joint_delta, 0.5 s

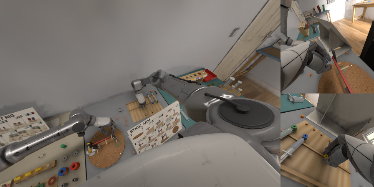R joints 62 23 -126 28 -40 79 6, 553 -246 22, 0 0 -100, -100 3 0, 10, tips 16 37 135, 26 64 136, 7 63 135, -11 43 71. L joints 40 51 -72 123 79 -51 -16, 372 81 163, -31 0 -95, 1 100 0, 10, tips 16 -37 134, 25 -64 135, 7 -64 135, -11 -65 131. Torso joints 916. Base. Head -24 52. Camera 125 -30 827, 56 -25 -79, -41 -91 0

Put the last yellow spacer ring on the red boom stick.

R512514503533495491513490t501511497i499496498m500493497r500500495 L500500500500500500500501t500500500i500500500m500500500r500500500
